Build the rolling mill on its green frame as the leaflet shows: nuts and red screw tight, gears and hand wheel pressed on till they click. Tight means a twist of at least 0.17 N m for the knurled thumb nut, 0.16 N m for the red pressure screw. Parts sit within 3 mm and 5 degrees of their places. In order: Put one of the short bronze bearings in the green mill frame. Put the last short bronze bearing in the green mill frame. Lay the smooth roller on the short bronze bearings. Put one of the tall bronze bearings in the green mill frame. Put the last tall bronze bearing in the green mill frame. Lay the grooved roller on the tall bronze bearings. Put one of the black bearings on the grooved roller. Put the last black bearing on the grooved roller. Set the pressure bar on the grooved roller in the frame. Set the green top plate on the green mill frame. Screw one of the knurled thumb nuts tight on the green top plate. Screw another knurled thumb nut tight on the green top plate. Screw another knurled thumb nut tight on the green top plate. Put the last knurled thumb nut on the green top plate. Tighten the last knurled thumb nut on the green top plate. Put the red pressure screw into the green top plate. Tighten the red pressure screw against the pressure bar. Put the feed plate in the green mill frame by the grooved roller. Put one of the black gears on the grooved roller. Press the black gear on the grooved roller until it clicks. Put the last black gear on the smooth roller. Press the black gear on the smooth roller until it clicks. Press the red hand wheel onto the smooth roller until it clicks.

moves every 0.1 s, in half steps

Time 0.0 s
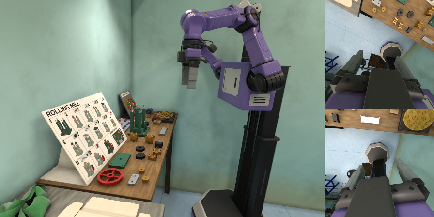C514 R542536543500600500490500600094e567471622 L522524427500600500491500600094e588454477

hold
R500494500 L500494500
R500480500e500482500 L500480500e500482500
R500460500e500464500 L500462500e500464500
R502444500e502448500 L500444500e502448500
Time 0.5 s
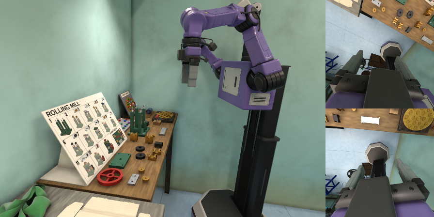C514 R542533543500600500490500600094e567469622 L522522427500600500491500600094e588452476

R502436500e502442500 L502434500e502442500
R502436500e502440500 L502434500e502442500
R500446500e500442500 L500446500e500442500
R500464500e496454500 L500464500e496454500
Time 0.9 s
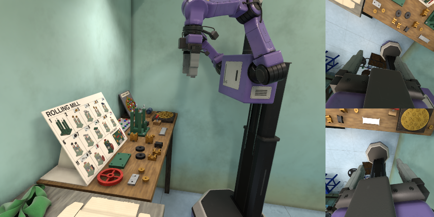C514 R543524543500600500490500600094e567459622 L522512427500600500491500600094e588443476

hold
hold
hold
hold
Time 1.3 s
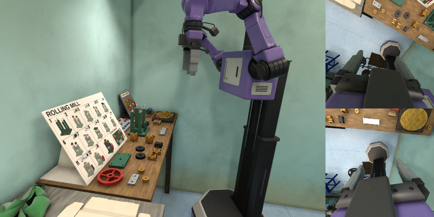C514 R542521543500600500490500600094e567456622 L522510427500600500491500600094e588440477

hold
L500500500 B500500502
B500500511
B500500525
R500500498 L502500498 B500500540
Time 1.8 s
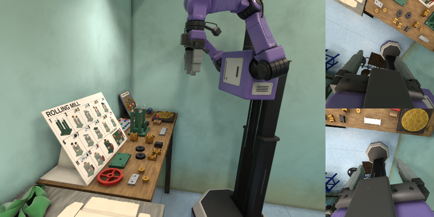C514 R542521540500600500487500599094e564456620 L525510424500600499488501599094e589440475

B500500553
R500500494 L504500494 B500500564
B500500571
B500500575
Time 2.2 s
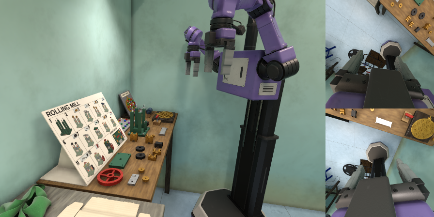C514 R541521524500600500470500595094e548456607 L544510407500600500471500596094e599439469

B500500576
B500500575
B500500570
B500500561
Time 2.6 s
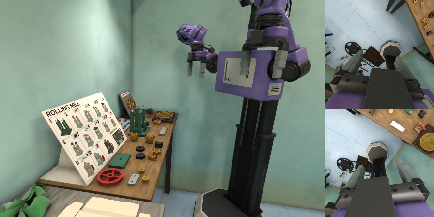C514 R543521505500600500450500587094e533456587 L572510391500600500451500587094e612439463

B500500550
B500500537
R499500504 B500500523
L497498503 B501500509
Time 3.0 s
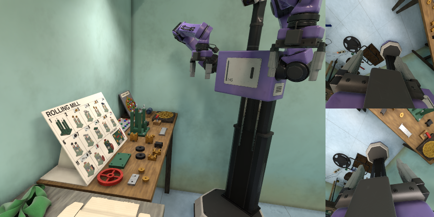C514 R546521494500600500441500580094e526456576 L588510385500600500441500581094e619439462

R498500504 L496500505 B509500501
R498500504 L495500502 B521500498
B534500499
B546500499
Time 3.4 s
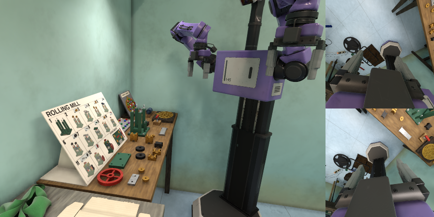C514 R541521491499600499440500580094e520456571 L583509382499600499441500581094e613439457

L491506491 B556500500
B562500500
B565500500
B565500499
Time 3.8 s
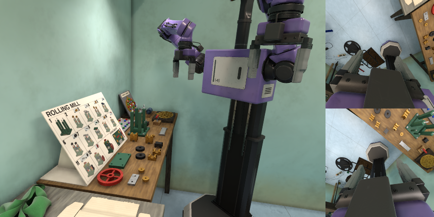C514 R520522475500600500441500580094e500456557 L561510366500600500441500581094e593440442

B563500499
B558500500
B549500500
B538500500
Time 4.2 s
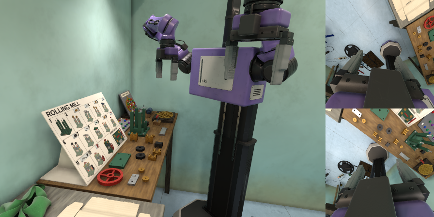C514 R500522461500600500441500580094e480456542 L541510351500600500441500581094e573440428

B526500500
B513500500
B503500496
B498500487
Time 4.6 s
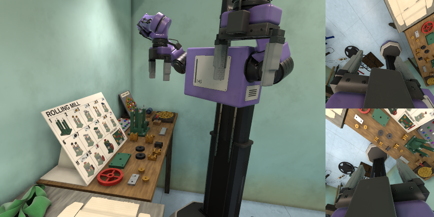C514 R494522457500600500441500581094e475456538 L535510347500600500441500581094e568440424

B497500474
L497500503 B497500462
L493500501 B497500452
R495500502 L493500502 B496500443
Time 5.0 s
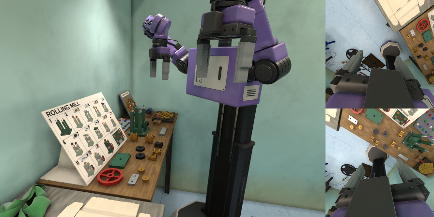C514 R493521466500600500449500586094e481456549 L523510353500600500449500586094e562439426

B495500434
L501498502 B494500428
B494500423
R502500502 B494500420
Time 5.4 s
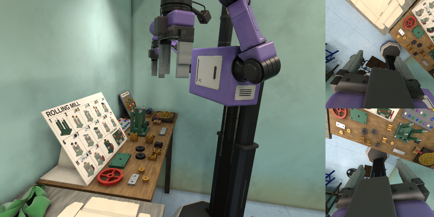C514 R492521486500600500468500595094e498456569 L499510369500600500468500595094e552440432

L498500502 B494500418
B494500419
B494500421
B494500424
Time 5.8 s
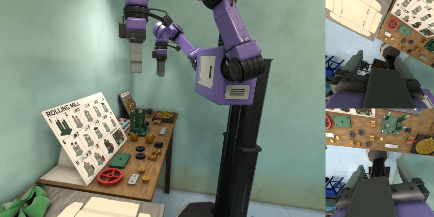C514 R496521508500600500491500600094e521456587 L475510392500600500491500600094e542440441

B494500430
L502500498 B495500437
B496500446
B497500456
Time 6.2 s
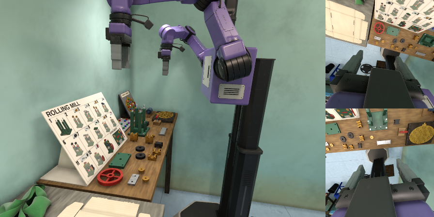C514 R504521524500600500509500600094e543456597 L461509414500600500510500600094e535440450

R499500496 L501500496 B497500468
B498500479
L502500495
hold
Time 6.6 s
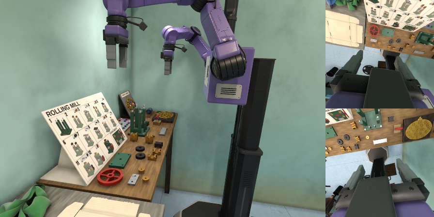C514 R507521529500600500516500599094e551456600 L457509423500600500516500599094e534440453

hold
R497500499
hold
hold
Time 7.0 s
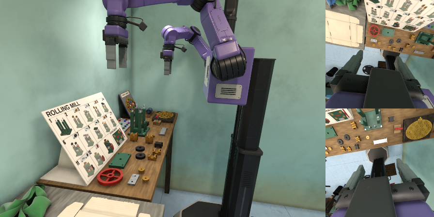C514 R506521529500600500516500599094e550456600 L457510422500600500516500599094e534440453

hold
hold
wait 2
R493504499502500499500
R483512496504498500500e478504489
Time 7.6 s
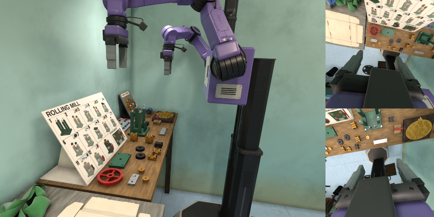C514 R506521529500600500516500599094e550456599 L457510422500600500516500599094e534440453

R470524488507498501500e458510480
R453536480510496503500e439518471
R439552471513494501500e418528457
R429568457514492503500e401542445
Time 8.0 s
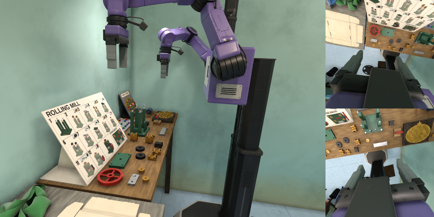C514 R502525527499600504515496599094e542458595 L457510422500600500516500599094e534440453

R425584442514490503500e390558434
R427600424512488504500e382580424
R434614404510486503500e382600414
R445626384506486504500e388620403
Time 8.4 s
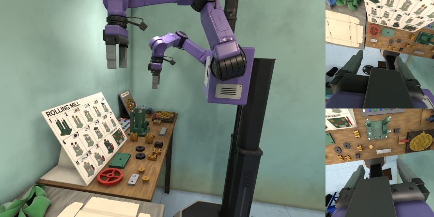C514 R489540516498599513509488599094e524469584 L457510422500600500516500599094e534439453

R460634367500486504500e401638397
R480636353495486504500e418652393
R499632345490488502500e439656391
R518622344487492501500e460656393
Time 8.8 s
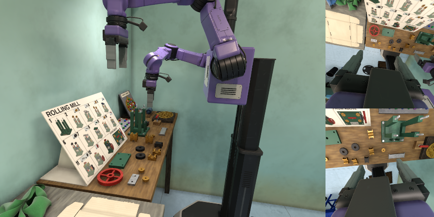C514 R484561495497599513501487599094e510490567 L457510422500600500516500599094e534439453

R533608349485496500500e481648398
R543594358484498498500e497632406
R548578371484500498500e509614415
R547560391486502497500e515596425
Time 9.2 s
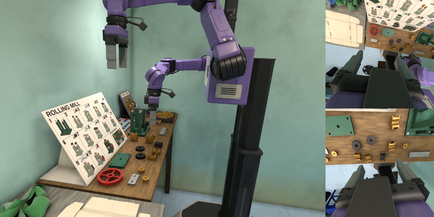C514 R489577473498600505500494600094e508511551 L457510422500600500516500599094e534439453

R541544415488502496500e517576439
R530530441e515552462
R518518465
R509508484
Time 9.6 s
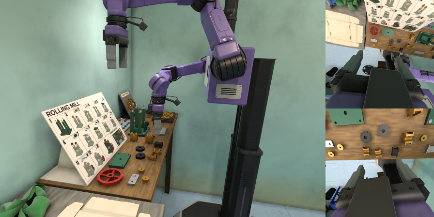C514 R494583461500600501500499600094e510521543 L457510422500600500516500599094e534440453

hold
hold
hold
R500518500500500500482
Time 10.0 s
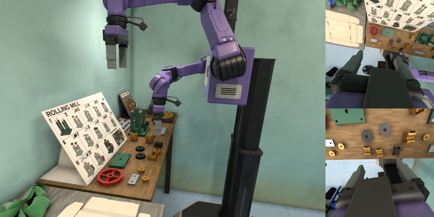C514 R495583460500600500500500600094e510522543 L457510422500600500516500599094e534440453

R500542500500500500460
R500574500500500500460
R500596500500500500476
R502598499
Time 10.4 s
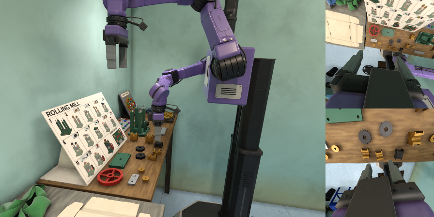C514 R495594460500600500500500600040e512526542 L457510422500600500516500599094e534440453

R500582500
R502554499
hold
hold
